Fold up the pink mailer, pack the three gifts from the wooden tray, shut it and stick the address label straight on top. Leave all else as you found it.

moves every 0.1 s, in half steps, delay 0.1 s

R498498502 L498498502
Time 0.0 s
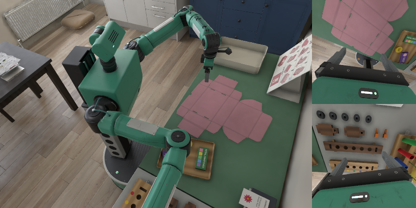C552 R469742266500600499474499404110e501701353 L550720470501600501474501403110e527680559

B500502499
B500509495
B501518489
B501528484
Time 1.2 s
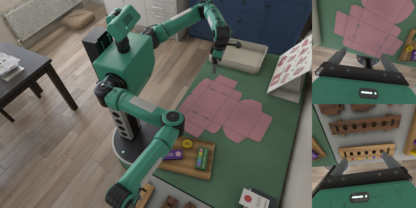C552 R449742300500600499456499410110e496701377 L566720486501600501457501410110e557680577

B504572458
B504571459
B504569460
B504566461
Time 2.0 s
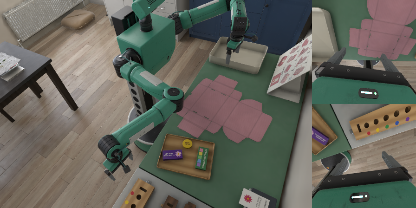C552 R435742347500600499437499422110e498701411 L591720501501600500437501422110e603680591

B502535479
B501527484
B500518489
B500509494
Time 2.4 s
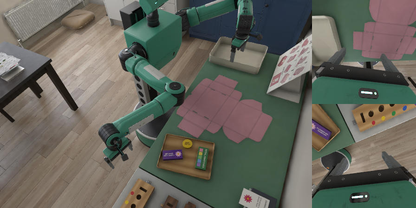C552 R433742359500600499433499426110e500701421 L597720504501600500433501426110e616680594

hold
hold
hold
hold
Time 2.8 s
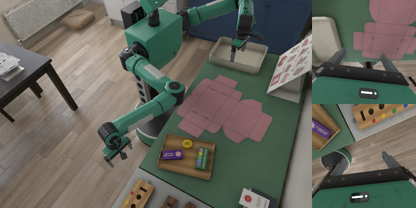C552 R432742360500600499432499426110e500701422 L597720503501600500432501426110e618680594

hold
hold
R495496505502502502500
R486490515505502507500
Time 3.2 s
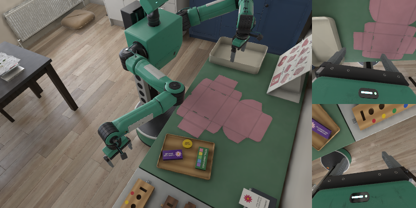C552 R432742360500600500432499426110e500701422 L597720503501600500432501426110e618680594

R476482527508504512500e503498503
R467474540513508517500e503494503
R458464552517512524500e503494503
R449454564520516529500e508494508
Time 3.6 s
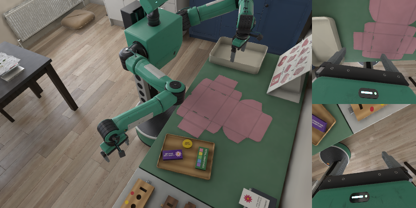C552 R428739365492600505430498429110e500701422 L597720503501600500432501426110e618679594

R444440576523518534500e508496508
R442426586527520537500e508494508
R444412596528522541500e508492508
R449402603530526541500e512496511
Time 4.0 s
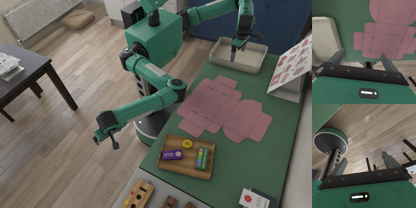C552 R417727380471593524422492437110e502699424 L597720503501600500432501426110e618680594

R457390609531528544500e508496508
R467382613533530544500e512498511
R479378614534530542500e510492510
R491376613534532542500e510494510
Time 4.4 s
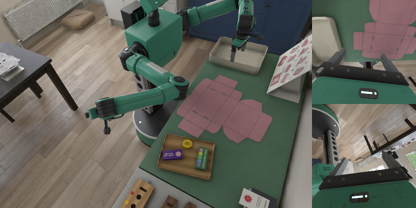C552 R407702405451569553415477452110e504697426 L597720503501600500432501426110e618680594

R503376607532532540500e510494510
R513382599531530536500e510496510
R519390590530528533500e510498510
R525400581526526530500e507500508
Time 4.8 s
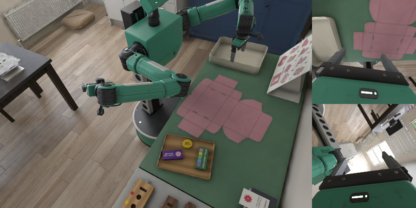C552 R409677427451541577414463465110e506695428 L597720504501600500432501426110e618680594

R528412568523524526500e507498508
R526426557520522521500e505500505
R523440544517518516500e505498505
R518456531512512511500e503504503
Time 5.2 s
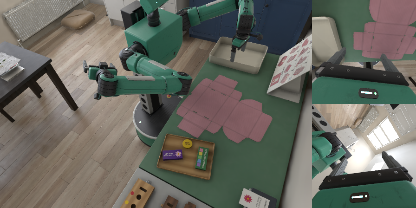C552 R414661440458522588416454472110e508694430 L598720504501600500432501426110e618680594

R510474521508508508500e503504503
R504488511
hold
hold
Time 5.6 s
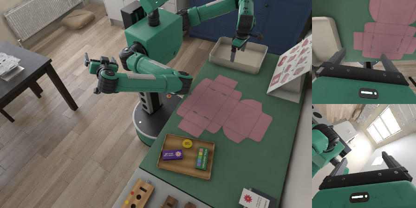C552 R417655444463514592417451474110e508693431 L597720503501600500432501426110e618680594

hold
hold
hold
R495498503
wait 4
R497498503
R498494508498502500500
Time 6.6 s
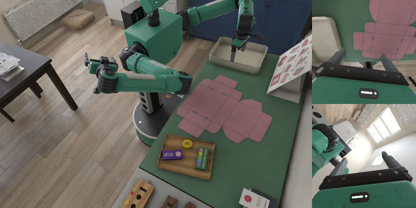C552 R417655444463514592417451474110e508693431 L597720504501600500432501426110e618680594

R499490516498504502500e493508492
R497484522496506501500e487512485
R498482528494506501500e485508484
R500478535493508503500e485508484
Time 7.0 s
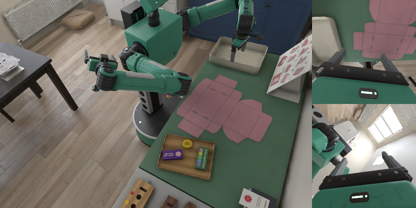C552 R417653447465515593417450477110e507694429 L598720504501600500432501426110e618680594

R505474544493510505500e482510482
R509472551491512504500e477514476
R514470556489512504500e473516474
R520470560489512506500e471518473
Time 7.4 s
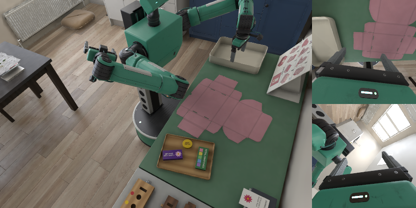C552 R418648456471520594417447486110e502695425 L598720503501600500432501426110e618680594

R529472564488512508500e464522469
R536476567486514509500e462520469
R544478571485514511500e456518468
R553484573485514513500e456524468
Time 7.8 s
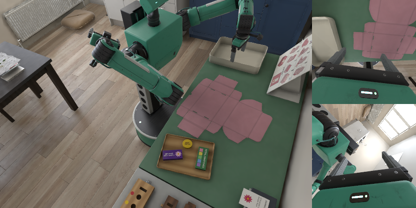C552 R423643467477527594418442497110e495698419 L597720504501600500432501426110e618680594

R562492571484512515500e454524469
R571500567484512515500e450526468
R578510562484512517500e440526466
R583522559485510519500e436528467
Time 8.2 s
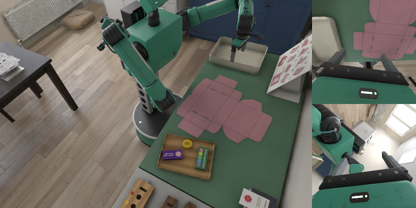C552 R438640483483537591426434513110e485701412 L597720504501600500432501426110e618680594

R586532554487510522500e437528470
R590544547489508522500e434528473
R589558540487508524500e434524475
R590572536481510529500e449514482
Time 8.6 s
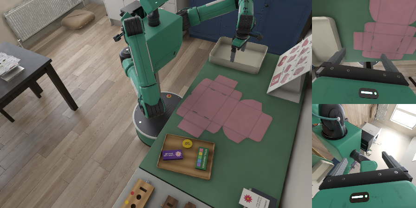C552 R457647495482544588438425525110e472706406 L597720504501600500432501426110e618680594

R590586538469514530500e479490493
R596592546458516523500e513468505
R605588552457514511500e532452511
R612584551466508497500e535450516
